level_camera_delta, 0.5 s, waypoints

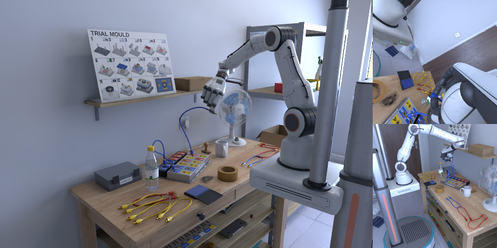R 123 302 1402, -37 93 -7, -18 -14 -97, 0, tips 25 54 154, 26 82 156, 9 64 89, -15 62 79, -32 60 72. Base. Camera 641, 0 25 97, 100 0 0

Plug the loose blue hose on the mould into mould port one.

R477462475501486514500t505529482i506472480m500500500r499500500l501500500 B500500500
